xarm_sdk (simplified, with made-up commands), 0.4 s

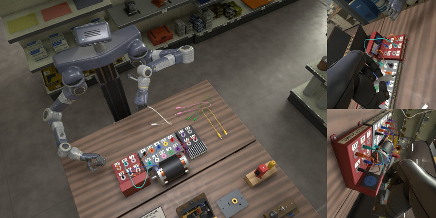R 524 -303 166, 85 8 -51, -9 100 0, 14, tips 17 26 106, 17 68 108, 7 44 74, -10 40 66, -22 39 59. L 348 81 316, 7 5 -100, -66 75 0, 1, tips 18 -34 106, 18 -56 108, 7 -45 63, -10 -43 56, -22 -42 51. Base. Camera 1181 -140 1587, -50 22 -84, 48 88 -5
right.set_servo_cartesian([523.6, -302.6, 165.5, 179.7, 59.1, -174.8])
right.set_gripper_position(128)
right.move_thumb(17.5, 26.2, 106.1)
right.move_index(17.2, 67.5, 107.9)
right.move_middle(6.5, 43.8, 74.4)
right.move_ring(-9.5, 40.3, 65.6)
right.move_little(-21.5, 39.4, 59.4)
left.set_servo_cartesian([348.4, 80.9, 316.4, -179.9, 4.8, -138.9])
left.set_gripper_position(11)
left.move_thumb(18.3, -34.1, 106.1)
left.move_index(18.5, -56.1, 108.2)
left.move_middle(6.7, -44.7, 62.7)
left.move_ring(-10.3, -43.0, 55.5)
left.move_little(-21.9, -42.1, 50.7)
base.move(0.0, 0.0, 0.0)

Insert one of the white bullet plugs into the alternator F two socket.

right.set_servo_cartesian([523.3, -302.7, 166.0, 179.8, 59.1, -174.7])
right.set_gripper_position(133)
right.move_index(17.0, 67.7, 107.3)
right.move_middle(6.5, 43.5, 73.7)
right.move_ring(-9.5, 40.4, 65.1)
right.move_little(-21.3, 39.3, 58.7)
left.set_servo_cartesian([461.6, 58.5, 261.3, -179.6, 28.9, -156.3])
left.set_gripper_position(0)
left.move_thumb(19.9, -47.0, 99.3)
left.move_index(21.5, -43.4, 100.4)
left.move_middle(6.7, -44.5, 62.8)
left.move_ring(-10.4, -43.2, 55.1)
left.move_little(-21.4, -41.9, 51.3)
base.move(0.0, -0.1, 0.0)
